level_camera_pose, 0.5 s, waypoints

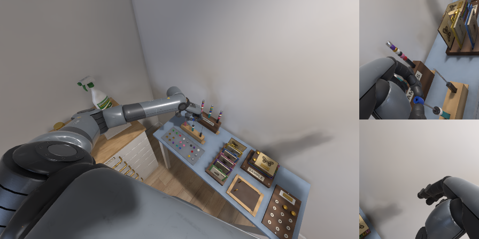R 543 197 108, 0 100 0, 37 0 93, 96, tips 17 -13 122, 29 106 123, 6 107 125, -18 107 121. L 84 603 453, 0 100 1, -99 0 -14, 1, tips 17 -33 107, 25 -56 109, 6 -44 66, -13 -42 58. Base. Head 22 53. Camera 1572, 0 80 60, 100 0 0
R636549277500600500537500593096t500500500i500500500m500500500r500500500 L521651363500600501401500486001t500500500i500500500m500500500r500500500 B500500500 E500500

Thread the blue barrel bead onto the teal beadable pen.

L522655364500600501401500486000t501496499i500503498
